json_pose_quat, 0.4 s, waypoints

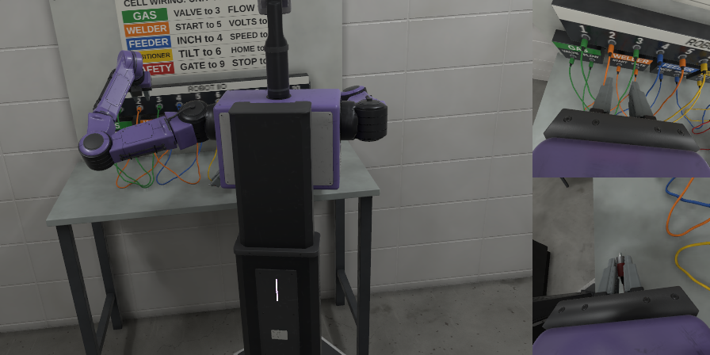R 233 249 853, -20 68 -71, 96 28 0, 15. L 382 529 1106, 69 17 -71, 24 -97 0, 30. Base. Camera -1446 -211 1628, 90 16 -41, 15 -99 -6
{"right": {"position": [0.233, 0.249, 0.853], "rotation": [0.306, -0.554, -0.740, -0.227], "gripper": 0.015}, "left": {"position": [0.382, 0.529, 1.106], "rotation": [0.046, -0.917, -0.110, -0.381], "gripper": 0.030}, "base": [0.000, 0.000, 0.000]}

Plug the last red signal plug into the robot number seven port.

{"right": {"position": [0.336, 0.243, 0.909], "rotation": [0.238, -0.721, -0.579, -0.297], "gripper": 0.000}}
